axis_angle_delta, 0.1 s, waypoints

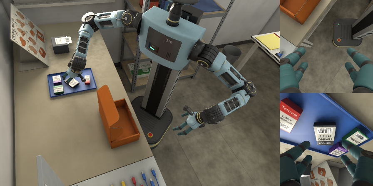R 398 -444 832, -3 -47 -88, 100 -5 0, 67, tips 19 -42 131, 19 41 131, -19 41 131, -19 -42 131. L 328 301 929, -1 -42 -91, -100 0 0, 87, tips 19 51 132, 19 -52 131, -19 -52 131, -19 52 131. Base. Camera 924 293 1794, -57 -26 -78, -55 83 13

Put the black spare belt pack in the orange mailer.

right position: -0.4 -2.5 -3.7; rotation: 0.78 -0.57 -0.24 0.3; gripper: 7.3; thumb: 0.0 -0.2 0.0; index: 0.0 0.4 0.0; middle: 0.0 0.3 0.0; ring: 0.0 -0.3 -0.1
left position: 0.0 0.0 0.0; gripper: 8.7; thumb: 0.0 0.0 0.0; index: 0.0 0.0 0.0; middle: 0.0 0.0 0.0; ring: 0.0 0.0 0.0
base: 0.0 -0.1 0.1
